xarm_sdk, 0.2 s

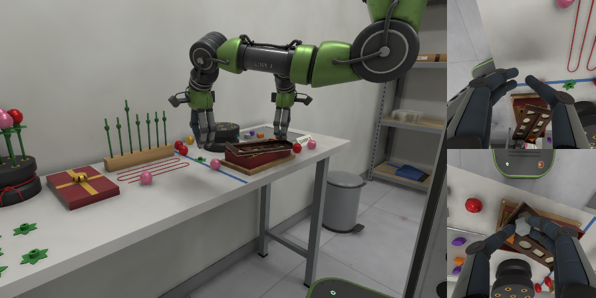R 364 -47 96, 1 4 -100, -10 99 4, 20, tips 0 -18 145, 12 19 147, -12 19 147. L 492 236 122, -4 2 -100, 88 -48 -4, 11, tips 0 15 145, 12 -13 146, -12 -14 147. Base. Camera 63 819 334, 50 -81 -31, -85 -52 -1
right.set_servo_cartesian([364.4, -46.5, 95.6, 177.7, 0.5, -174.2])
right.set_gripper_position(135)
right.move_thumb(0.0, -18.4, 145.1)
right.move_index(11.5, 18.6, 146.7)
right.move_middle(-11.5, 18.9, 146.6)
left.set_servo_cartesian([492.1, 235.7, 121.7, -177.6, 0.1, 61.2])
left.set_gripper_position(76)
left.move_thumb(0.0, 14.7, 145.3)
left.move_index(11.5, -13.3, 146.1)
left.move_middle(-11.5, -14.1, 146.9)
base.move(0.0, 0.0, 0.0)

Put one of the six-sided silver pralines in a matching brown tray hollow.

right.set_servo_cartesian([363.0, -40.5, 90.1, 177.8, -0.2, -174.5])
right.set_gripper_position(37)
right.move_thumb(0.0, -14.1, 143.7)
right.move_index(11.5, 15.0, 145.4)
right.move_middle(-11.5, 15.2, 145.2)
left.set_servo_cartesian([491.9, 235.6, 121.7, -177.6, 0.1, 61.2])
left.set_gripper_position(77)
left.move_thumb(0.0, 15.0, 145.4)
left.move_index(11.5, -12.9, 145.7)
left.move_middle(-11.5, -13.9, 146.9)
base.move(0.0, -0.1, 0.0)
